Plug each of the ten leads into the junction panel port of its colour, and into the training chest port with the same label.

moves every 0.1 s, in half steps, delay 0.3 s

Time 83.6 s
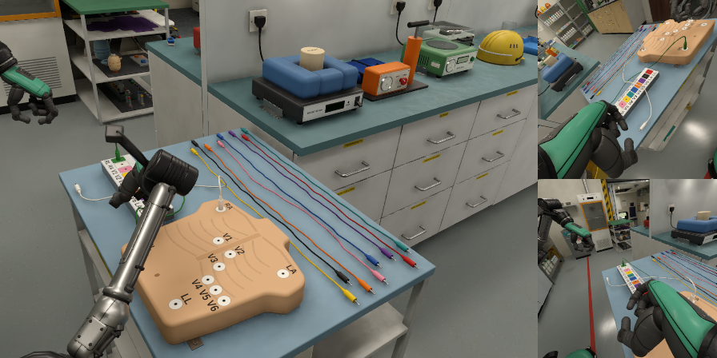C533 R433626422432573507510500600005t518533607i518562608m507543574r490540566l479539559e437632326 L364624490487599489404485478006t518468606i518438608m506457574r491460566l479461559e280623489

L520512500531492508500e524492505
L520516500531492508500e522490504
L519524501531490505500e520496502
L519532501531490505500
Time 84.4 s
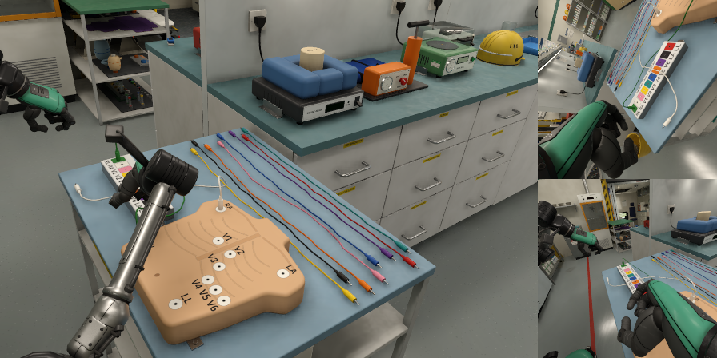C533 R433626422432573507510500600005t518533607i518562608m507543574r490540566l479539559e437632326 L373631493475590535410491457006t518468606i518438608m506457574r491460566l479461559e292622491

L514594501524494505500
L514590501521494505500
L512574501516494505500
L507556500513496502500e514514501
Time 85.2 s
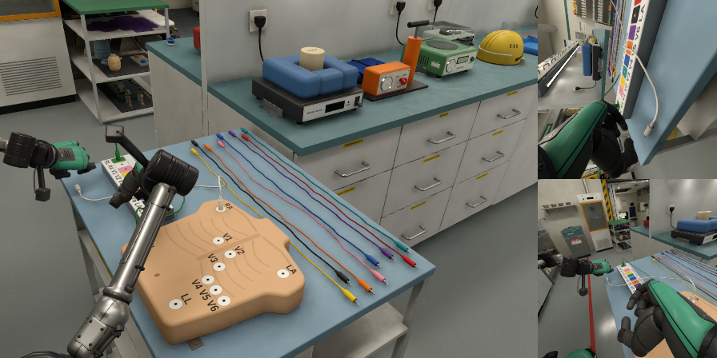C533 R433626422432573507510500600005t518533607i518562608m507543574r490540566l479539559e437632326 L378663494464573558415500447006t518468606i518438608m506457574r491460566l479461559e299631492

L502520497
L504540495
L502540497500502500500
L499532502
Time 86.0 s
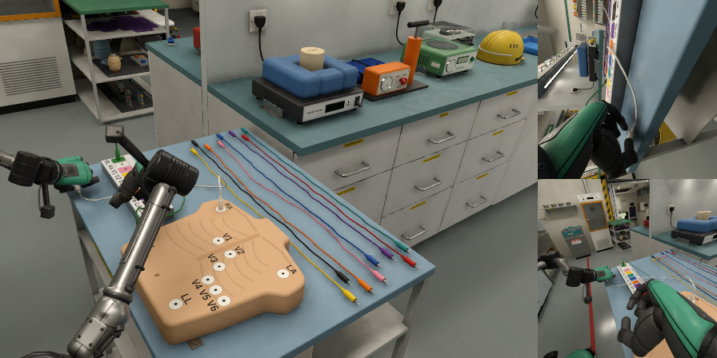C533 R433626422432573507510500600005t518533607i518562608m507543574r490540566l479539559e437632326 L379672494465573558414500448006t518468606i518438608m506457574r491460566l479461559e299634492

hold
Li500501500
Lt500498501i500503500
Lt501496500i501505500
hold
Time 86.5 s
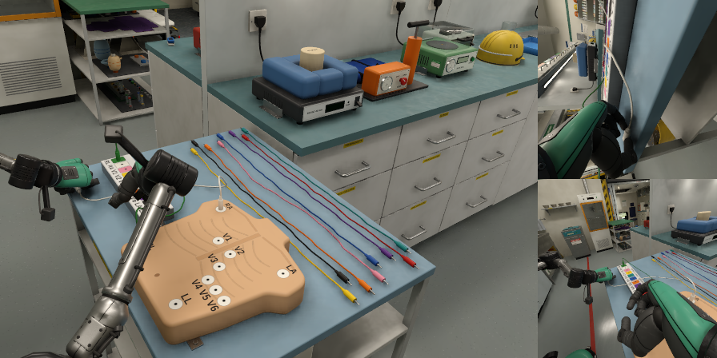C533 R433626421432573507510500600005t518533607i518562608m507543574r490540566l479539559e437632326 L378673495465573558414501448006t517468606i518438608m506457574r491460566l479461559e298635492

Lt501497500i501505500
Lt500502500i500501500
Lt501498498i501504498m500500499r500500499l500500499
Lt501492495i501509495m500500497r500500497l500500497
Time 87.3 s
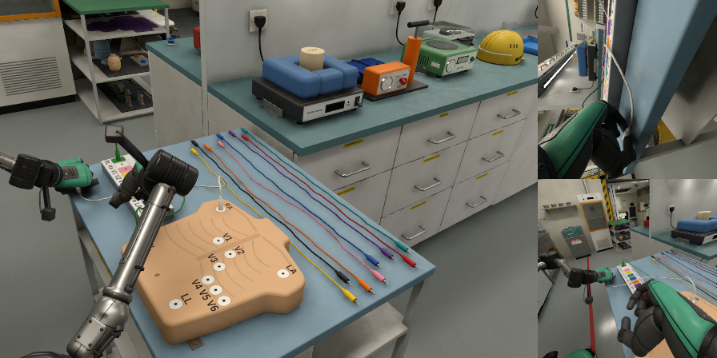C533 R433626422432573507510500600005t518533607i518562608m507543574r490540566l479539559e437632326 L378673495465573558414501448001t517465605i518441607m506457572r491460563l479461557e298635492

Lm500500497r500500497l500500498
hold
L498502499t502488494m500500497r499499497l500500498
L497482498
L497458500i503512493m500500497l500499498
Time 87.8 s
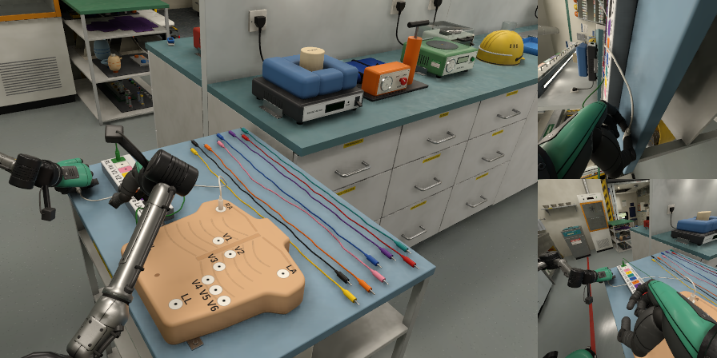C533 R433626421432573507510500600005t518533607i518562608m507543574r490540566l479539559e437632326 L379673495465573558414501448000t517465606i518442607m506457568r491460559l479460554e298635492

L503438502t501490494i502510494m500499498r500499499
L509430501t501494497i499506496m500499498e514474501
L515424503t501496498i496504497r500499499l500499499e522470501
L519416504m500499499r500499499e527470500
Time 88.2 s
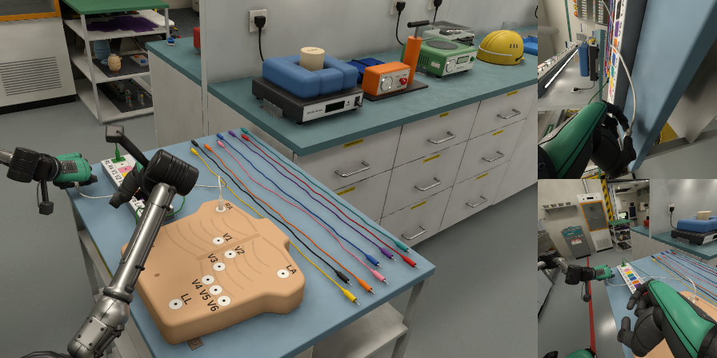C533 R433626422432573507510500600005t518533607i518562608m507543574r490540566l479539559e437632326 L378665495465573558414500448000t517464606i523443608m506456564r490459557l478459552e298633492

L521412505r500498499e533472499
L523412506e534470497
L519430504e530476497
L513446502e522480496
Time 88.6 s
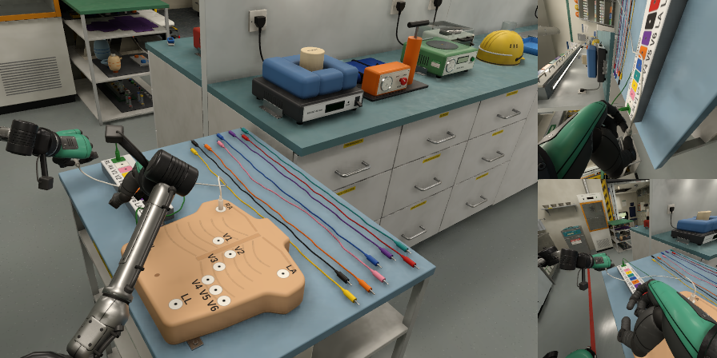C533 R433626422432573507510500600005t518533607i518562608m507543574r490540566l479539559e437632326 L382650496465573558414500448001t517465606i518442608m506455563r490458556l478458551e302628492

L506472502e508488499
L502492501e503496500
hold
hold
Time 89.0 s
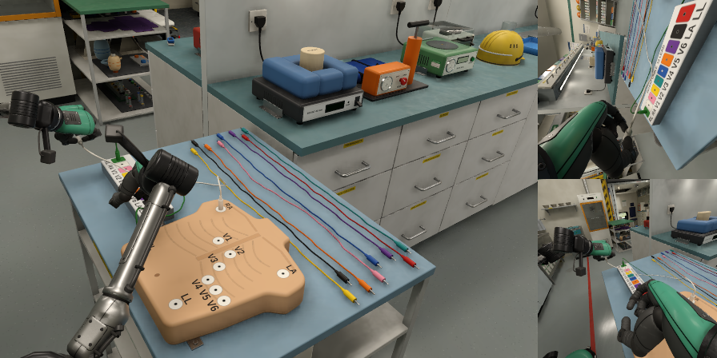C533 R433626422432573507510500600005t518533607i518562608m507543574r490540566l479539559e437632326 L386636496465573558414500448002t517465606i518442608m506455562r490457556l478458551e308622492

hold
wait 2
B502500500
B506500500
B511500500
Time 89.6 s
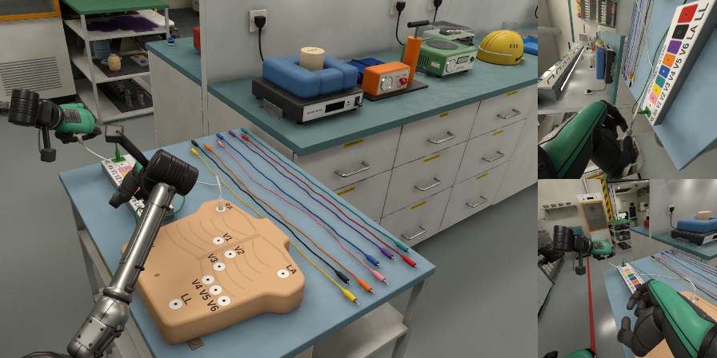C533 R433626422432573507510500600005t518533607i518562608m507543574r490540566l479539559e437632326 L386636497465573558414500448002t517465606i518442608m506455562r490457556l478458551e308622492

B515500500
B519500500
B523500500
B526500500
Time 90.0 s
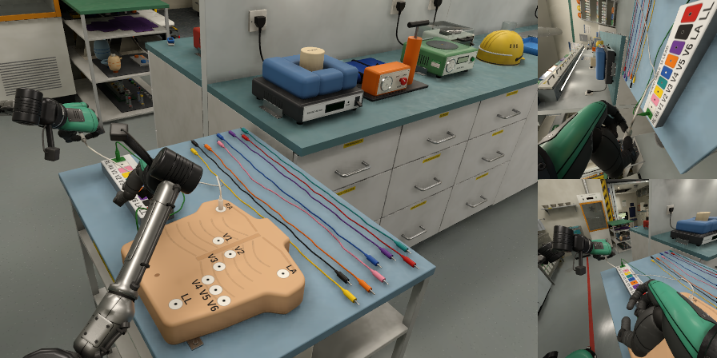C533 R435625423432573507510500600005t518533607i518562608m507543574r490540566l479539559e439632328 L388636498465573558414500448002t517465606i518442608m506455562r490457556l478458551e310622493

B529500501
B531500501
B534500500
B535501500
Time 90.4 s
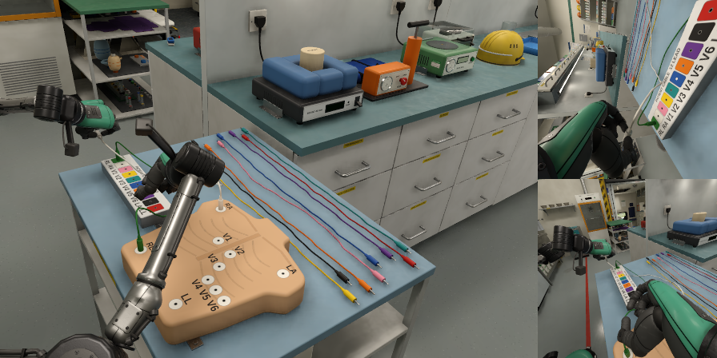C533 R445626430432573507510500600005t518533607i518562608m507543574r490540566l479539559e450632335 L398636505465573558414500448002t517465606i518442608m506455562r490457556l478458551e321622500

B536501500
B536500500
B536500500
B536500501
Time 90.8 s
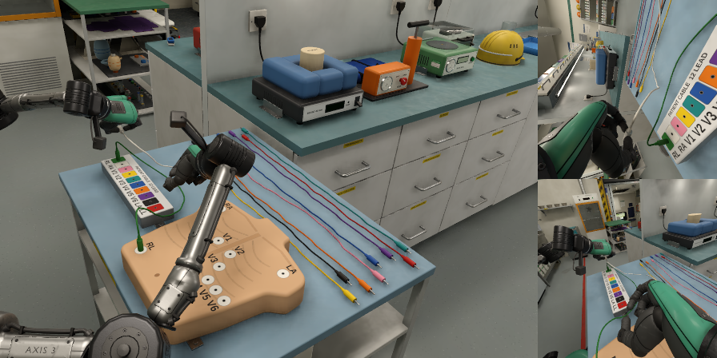C533 R456626438432573507510500600005t518533607i518562608m507543574r490540566l479539559e459632342 L409636513465573558414500448002t517465606i518442608m506455562r490457556l478458551e330622507

B535500501
B533500500
B530500500
B528500500
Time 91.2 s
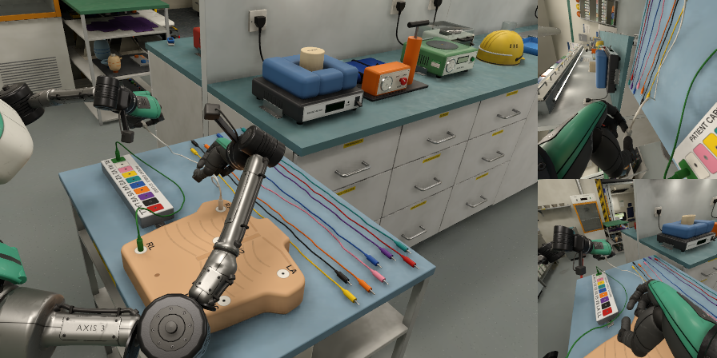C533 R469626447432573506509500600005t518533607i518562608m507543574r490540566l479539559e472632351 L422636522465573558414500448002t517465606i518442608m506455562r490457556l478458551e343622516

B525500500
B521500500
B517500501
B513500501
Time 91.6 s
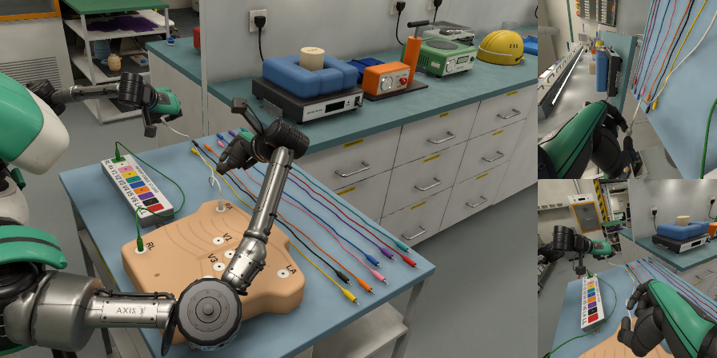C533 R481626455432573506509500600005t518533607i518562608m507543574r490540566l479539559e485632360 L433636530465573558414500448002t517465606i518442608m506455562r490457556l478458551e356622525

B509500500
B505500500
hold
hold
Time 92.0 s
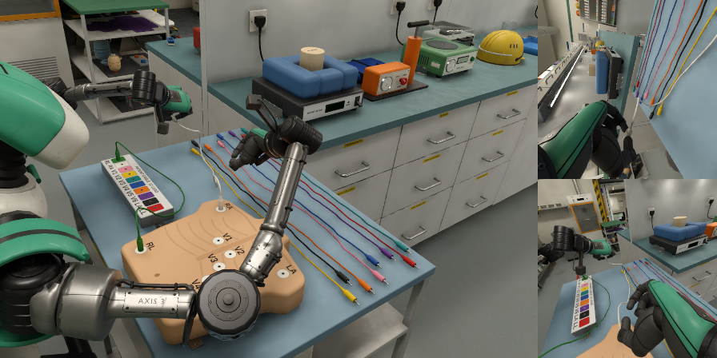C533 R485626459432573506509500600005t518533607i518562608m507543574r490540566l479539559e489632363 L438636534465573558415500448002t518465606i518442608m506455562r490457556l478458551e360622528

hold
hold
hold
L500498500491502499500
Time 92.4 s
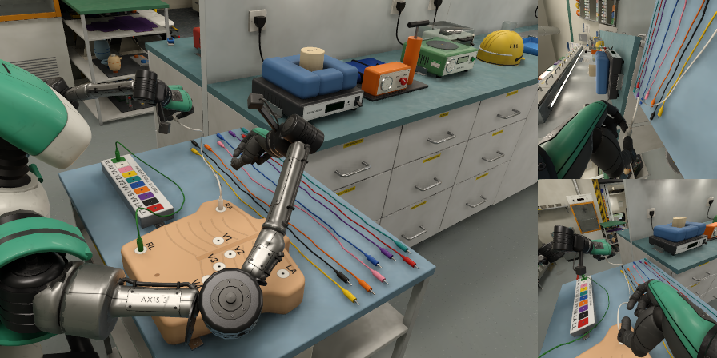C533 R486626459432573506509500600005t518533607i518562608m507543574r490540566l479539559e490632364 L438636534465573558415500448002t518465606i518442608m506455562r490457556l478458551e361622529

L497496500485506497500
L496496502482506494500
L497496500479506495500
L494494498476508495500
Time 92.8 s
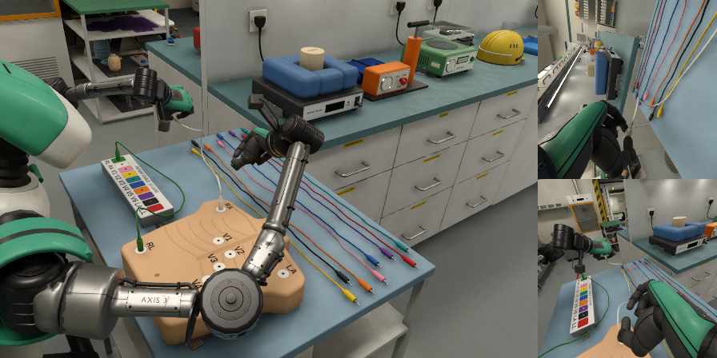C533 R486626459432573506509500600005t518533607i518562608m507543574r490540566l479539559e490632364 L438636534466576555414498449002t518465606i518442608m506455562r490457556l478458551e360622529

L489494495475510494500
L483494490470510493500
L477494488469510492500
L473492486469510492500i501505497
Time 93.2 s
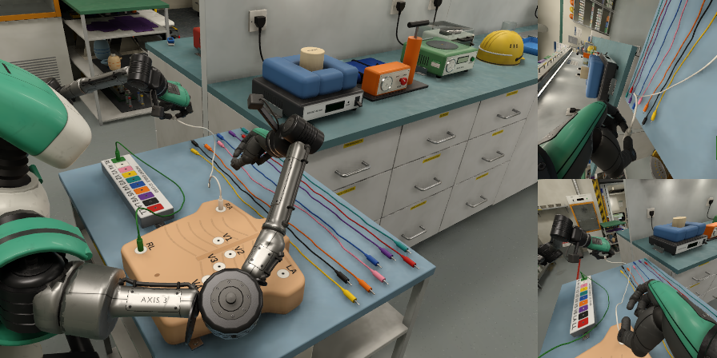C533 R486626459432573506509500600005t518533607i518562608m507543574r490540566l479539559e490632364 L437636533472585544411494454002t518465606i518442608m506455562r490457556l478458551e356623529

L475492484470510493500
L476494485469510495500
L475494487468510494500
L473494486469510492500
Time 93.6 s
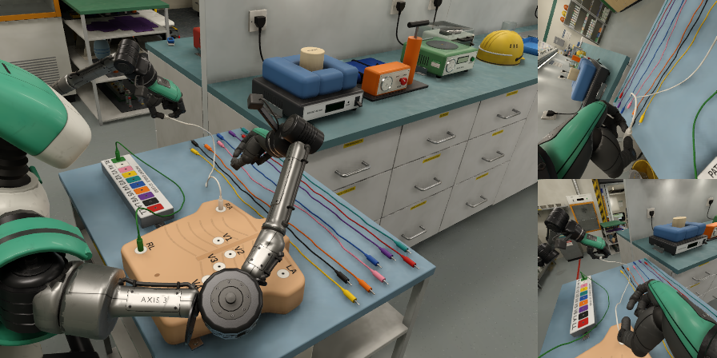C533 R486626459432573506509500600005t518533607i518562608m507543574r490540566l479539559e490632364 L432635529480595523407489464002t518465606i518442607m506455562r490457556l478458551e347624529

L472496487469510492500
L472498487468510494500
L472498487469510495500
L472498487470510493500
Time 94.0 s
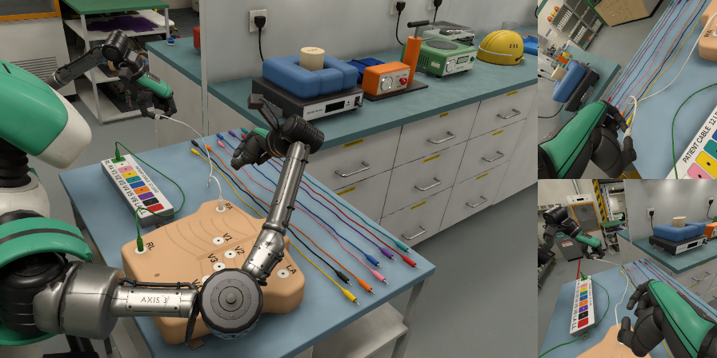C533 R486626459432573506509500600005t518533607i518562608m507543574r490540566l479539559e490632364 L427634525486599501404487474002t518465606i518442607m506455562r490457556l478458551e338626527

L471500489469510492500
L468500489468510494500
L467502491468510494500
L468504489469510492500
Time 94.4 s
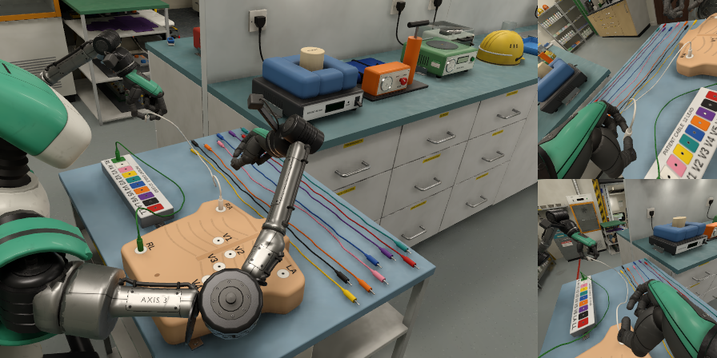C533 R486626459432573506509500600005t518533607i518562608m507543574r490540566l479539559e490632364 L422634522490598482402487484002t518465606i518442607m506455562r490457556l478458551e332626526

L467504488470510493500
L465504487470510493500
L463506486470510493500
L455508480469510495500
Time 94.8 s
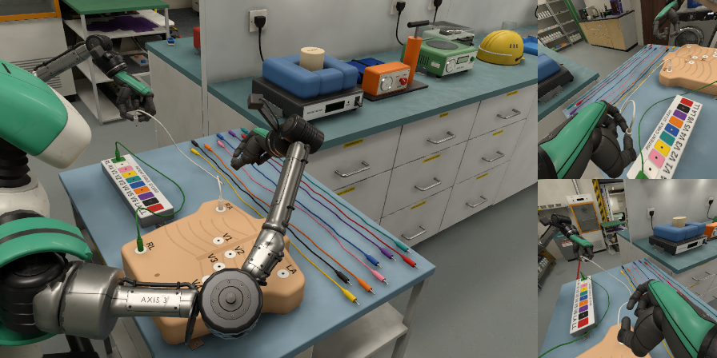C533 R486626459432573506509500600005t518533607i518562608m507543574r490540566l479539559e490632364 L415634519493591460401490494002t518465606i518442607m506455562r490457556l478458551e322626522

L452514475470510493500
L459538478475510494500e458496469
L472560484478508496500
L489568495482506497500t500495498
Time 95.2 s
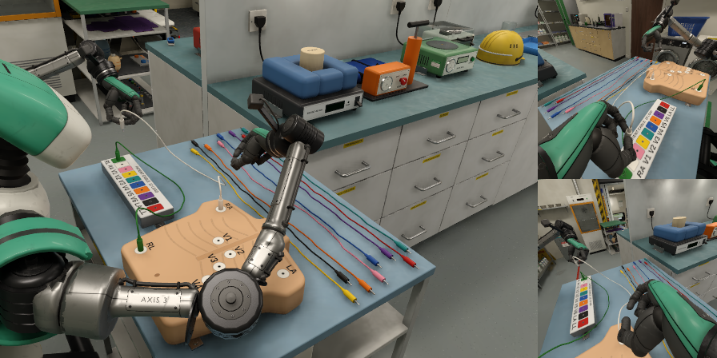C533 R486626459432573506509500600005t518533607i518562608m507543574r490540566l479539559e490632364 L406635514494580441400495503002t518465606i518442607m506455562r490457556l478458551e313625517

L502568501487504498500
L508558506491504499500t500494497
L510546507496502499500t500493496i501507496
L506526505t501493497i501507497
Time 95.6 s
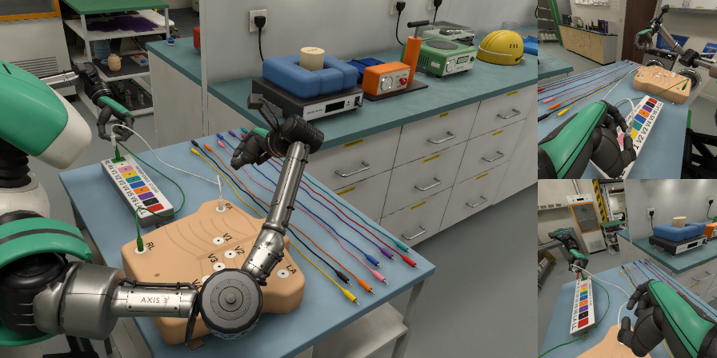C533 R486626459432573506509500600005t518533607i518562608m507543574r490540566l479539559e490633364 L402647511493571430400499508002t517465606i518442607m506455562r490457556l478458551e306624512

L500508503500500500500t501494497i501506497
Lt501493497i501507497
Lt501491496i502508496
L500502500t501489495i502510495
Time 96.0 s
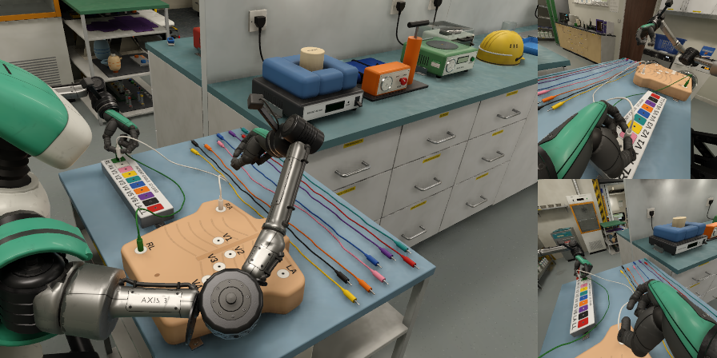C533 R486626459432573506509500600005t518533607i518562608m507543574r490540566l479539559e490633364 L403655512493568427400500510002t517465606i518442608m507455562r490457556l478458551e308625513

L500506503498500499500t501488494i502512494
L501510506498500496500t502487493i502513493
L501512506t502486492i503513492
L500512503
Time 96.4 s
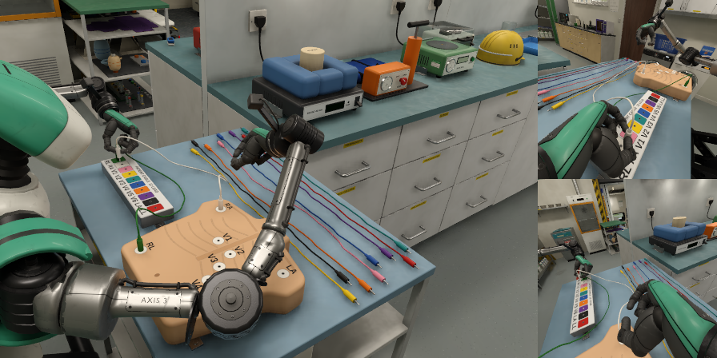C533 R486626459432573506509500600005t518533607i518562608m507543574r490540566l479539559e490633364 L403655512493568427400500510001t517465606i519442608m507455562r490457556l478458551e308625513

hold
hold
hold
hold
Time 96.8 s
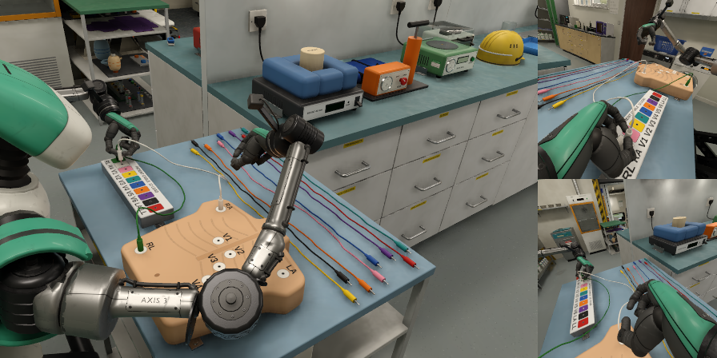C533 R486626459432573506509500600005t518533607i518562608m507543574r490540566l479539559e490633364 L404658513494568427401502510001t517465607i518443608m507454562r490457556l478458551e309625514

hold
L499500502498500499500
L499500502496500499500
L499506502
L499512502
L500510500
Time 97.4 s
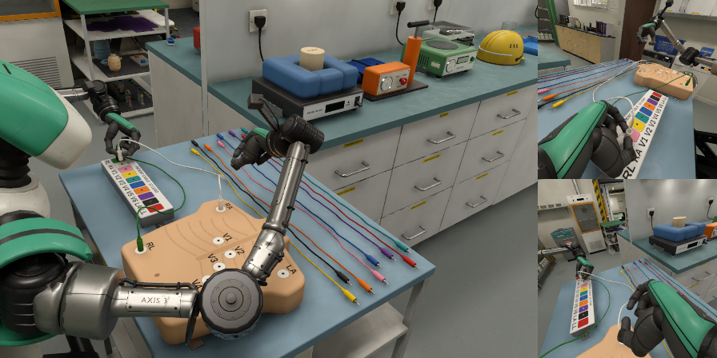C533 R486626459432573506509500600005t518533607i518562608m507543574r490540566l479539559e490633364 L404658513494568427401502510001t517465606i518443608m507454562r490457556l478458551e309625514

hold
hold
hold
L498504499t502484490i503515490
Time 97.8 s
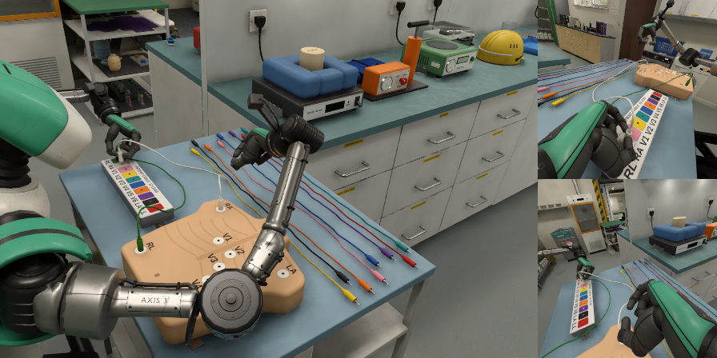C533 R486626459432573506509500600005t518533607i518562608m507543574r490540566l479539559e490633364 L404659514494567426401502510001t517465606i518443608m507454562r490457556l478458551e309626514

L498506499t503481488i504518488
L500506500t503480488
L500508500
hold
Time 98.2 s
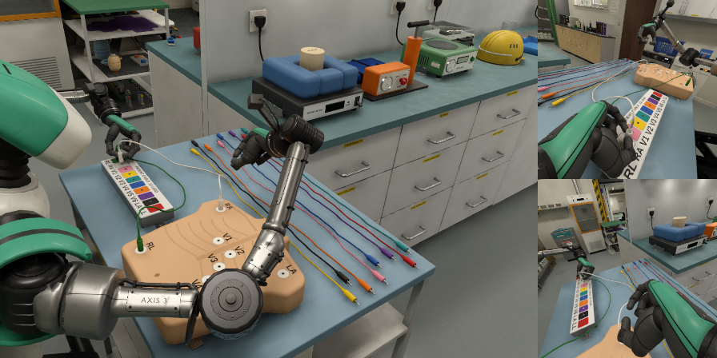C533 R486626459432573506509500600005t518533607i518562608m507543574r490540566l479539559e490633364 L404659514494567426401502510001t517465606i519443608m507454562r490457556l478458551e309626514

L497508500
L497508500
L498510499
hold
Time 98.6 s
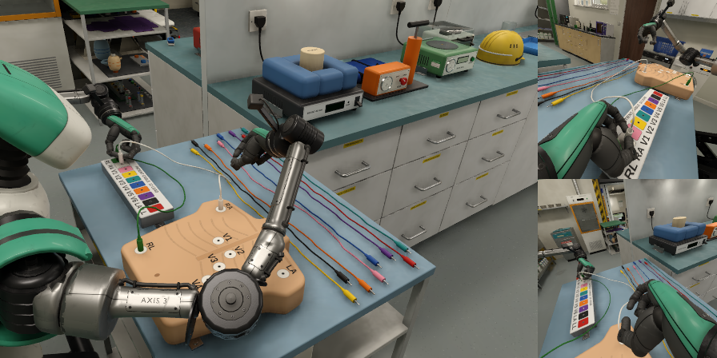C533 R486626459432573506509500600005t518533607i518562608m507543574r490540566l479539559e490633364 L404660514494567426401502510001t519465607i518443608m507455562r490457556l478458551e310626514

hold
hold
L500500500
hold
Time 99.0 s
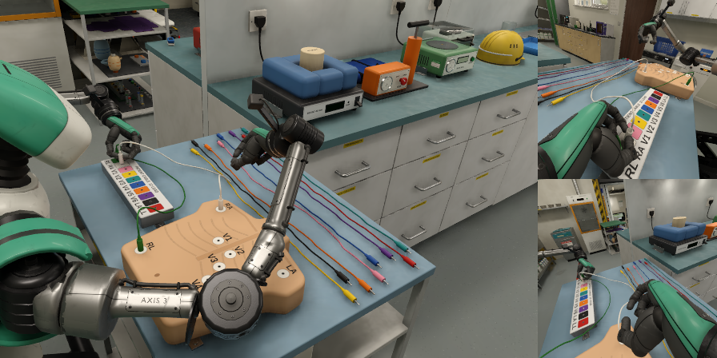C533 R486626459432573506509500600005t518533607i518562608m507543574r490540566l479539559e490633364 L404661514494567426401502510001t519465607i518443608m506455562r490457556l478458551e310626514

hold
hold
hold
Lt500484490i503515490m500501502r500501502l500501501
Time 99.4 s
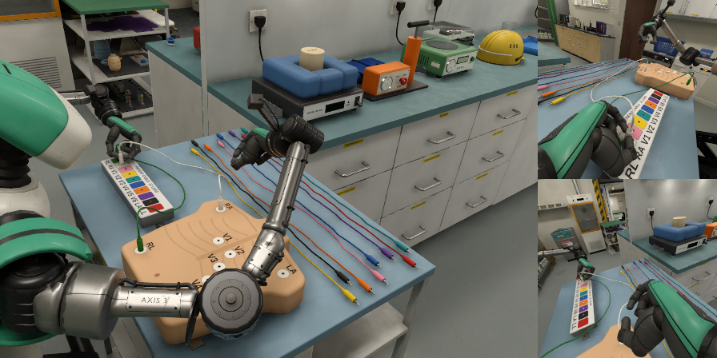C533 R486626459432573506509500600005t518533607i518562608m507543574r490540566l479539559e490633364 L404661514494567426401502510001t519465607i518443608m506455562r490457556l478458551e310626514

Lt499492495i501506495m500501506r500503503l501503503
Lt499500499i500498499m500503508r500502508l501502507
Lt498502500i499497500m500501508r500501505l501502507
Lt499503500i500497500
L500498500t499503500m500499504r500500502
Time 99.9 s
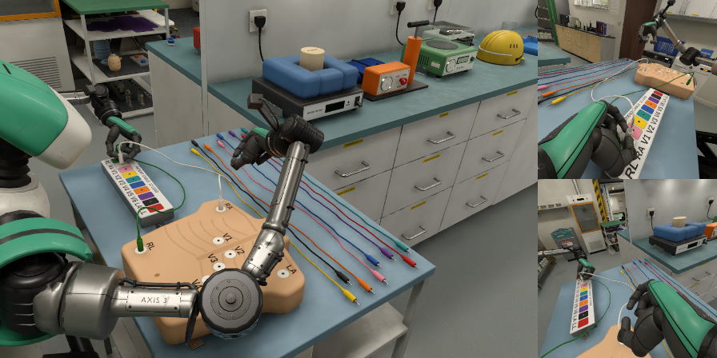C533 R486626459432573506509500600005t518533607i518562608m507543574r490540566l479539559e490633364 L404661514494567426401502510001t519465606i518442608m507456566r490459558l478460553e310626514

L498480506509500501500t500501500l500500501
L498456513518500503500r500500502
L497460510516498502500r500500502
Li500501500
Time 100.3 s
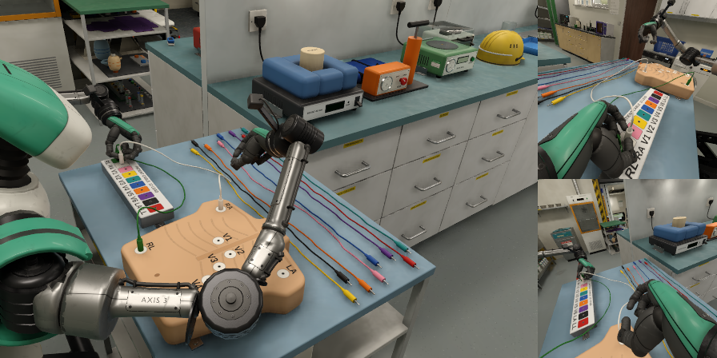C533 R486626459432573506509500600005t518533607i518562608m507543574r490540566l479539559e490633364 L404660514494567426401502510005t517467606i518439608m507457574r490460564l479461559e310626514

L500498500
Lt500499500
hold
Lt501494497i501506497m500500498r500500499l500500499
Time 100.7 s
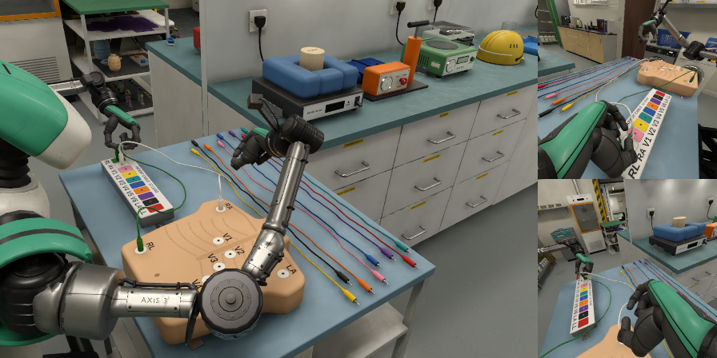C533 R486626459432573506509500600005t518533607i518562608m507543574r490540566l479539559e490633364 L403655516494573432400500509004t518467606i518439608m507457574r490460566l479461559e309625514

Lt500497500i500504500m499500500r499500500l500500501
Lt500496498i500504498m500500499r500500499l500499500
Lt499503502i499499502m500500501r500500501l500500501
Lt500502500i500501500
Lt501494497i502507497m500500499r500500499l501500498
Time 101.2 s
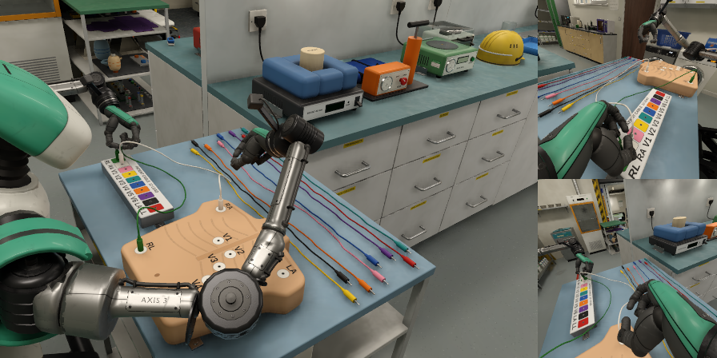C533 R486626459432573506509500600005t518533607i518562608m507543574r490540566l479539559e490633364 L403655516494573432400500509000t518463605i519443606m506457573r490460565l479461559e309625514

Lt500500501i500500501m500500501r499500500l501500500
Lt500494498i500504498m500500499r500500499l500500499
Lt499502502i498496502m500500501r500500501l500500501
Li499497501
hold
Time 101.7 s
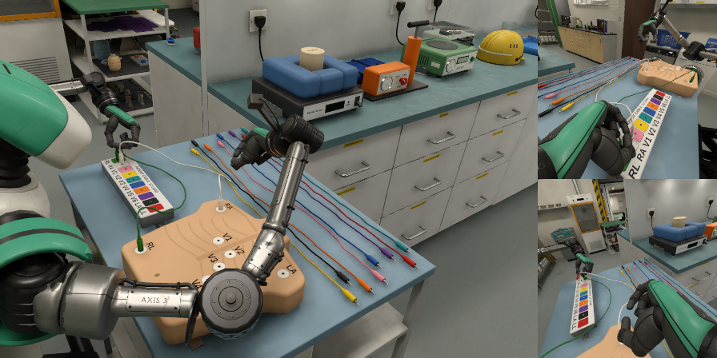C533 R486626459432573506509500600005t518533607i518562608m507543574r490540566l479539559e490633364 L403655516494573432400500509000t518461604i520447606m506457573r490460565l479461559e309625514

hold
L501500491
L501500481
L499508484
